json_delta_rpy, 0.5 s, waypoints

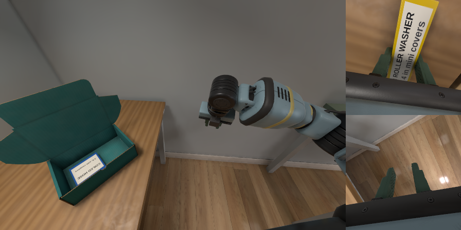R 526 -223 952, 31 -18 -93, -46 -89 2, 32. L -63 785 827, -1 -1 -100, -98 18 1, 42. Base. Head -8 42. Camera 193 -12 1327, 74 -10 -67, -14 -99 0

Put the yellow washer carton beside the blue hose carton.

{"right": {"position": {"x": 0.2, "y": 0.2, "z": -0.1}}, "left": {"position": {"x": 18.6, "y": -3.0, "z": 36.2}, "rotation": {"roll": 1.0, "pitch": 0.7, "yaw": -1.3}, "grip": 0.35}, "base": {"forward": 0.0, "left": -0.1, "turn_left": 0.0}, "head": {"pan": -0.1, "tilt": 0.0}}
